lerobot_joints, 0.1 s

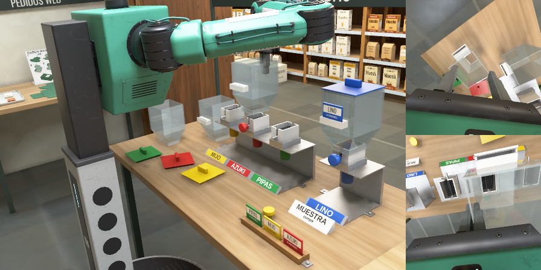R joints 96 37 -90 110 95 -92 73, 533 -126 399, 0 0 -100, 0 100 0, 3. L joints 71 89 -70 121 90 -91 -101, 428 473 361, 1 0 -100, 73 -68 1, 60. Torso joints 742. Base. Camera -396 -1209 710, 48 80 -36, 84 -53 -8
{"right_j1.pos": 95.5, "right_j2.pos": 36.8, "right_j3.pos": -89.6, "right_j4.pos": 109.6, "right_j5.pos": 95.2, "right_j6.pos": -92.1, "right_j7.pos": 73.0, "right_grip.pos": 3, "left_j1.pos": 71.3, "left_j2.pos": 88.8, "left_j3.pos": -69.5, "left_j4.pos": 120.6, "left_j5.pos": 90.4, "left_j6.pos": -91.2, "left_j7.pos": -101.5, "left_grip.pos": 54, "t1.pos": 742.4, "forward.pos": 0.0, "left.pos": 0.0, "turn_left.pos": 0.0}

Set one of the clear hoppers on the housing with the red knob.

{"right_j1.pos": 94.7, "right_j2.pos": 37.0, "right_j3.pos": -89.8, "right_j4.pos": 109.7, "right_j5.pos": 94.3, "right_j6.pos": -91.3, "right_j7.pos": 72.8, "right_grip.pos": 0, "left_j1.pos": 71.3, "left_j2.pos": 88.8, "left_j3.pos": -69.6, "left_j4.pos": 120.6, "left_j5.pos": 90.4, "left_j6.pos": -91.2, "left_j7.pos": -101.4, "left_grip.pos": 54, "t1.pos": 742.4, "forward.pos": 0.2, "left.pos": 0.0, "turn_left.pos": 0.0}
